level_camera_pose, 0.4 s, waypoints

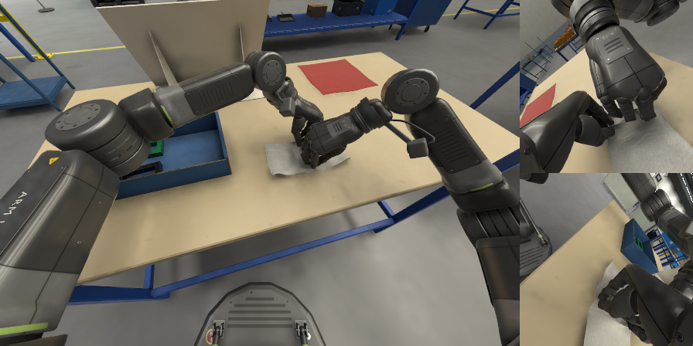R 141 355 280, -7 99 14, -98 -4 -20, 0, tips 14 36 125, 21 48 125, 6 52 127, -13 47 122, -28 49 109. L 125 355 358, 7 99 -8, -98 5 -21, 0, tips 15 -36 125, 21 -50 125, 4 -50 126, -12 -47 121, -27 -49 109. Base. Head 0 39. Camera 372, 0 82 57, 100 0 0
R535589320493599514402496480000t500500500i500500500m500500500r500500500l500500500 L531589339507599492402505479000t500500500i500500500m500500500r500500500l500500500 B500500500 E500500

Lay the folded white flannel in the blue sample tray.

R530555322494599513403497477000t505533485i498485493m498488494r501500499 L526555342508599493403506478000t503468486i498517492m501508495
